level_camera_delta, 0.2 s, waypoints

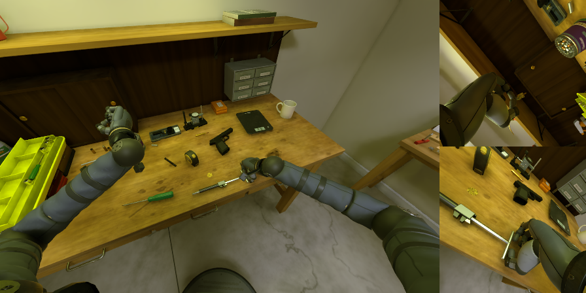R 125 617 404, 0 100 0, -39 0 92, 9, tips 17 30 106, 18 64 108, 7 44 74, -10 40 66, -22 39 59. L -387 311 421, -96 0 29, -29 0 -96, 0, tips 18 -37 106, 19 -51 108, 7 -45 63, -11 -43 56, -22 -41 51. Head 3 46. Camera 615, 0 72 69, 100 0 0

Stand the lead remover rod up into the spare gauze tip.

R456500481500500500501t500500500i501500500m500500499r500500500l501500500 L500500500t500496499i501506496r500500500l501500501
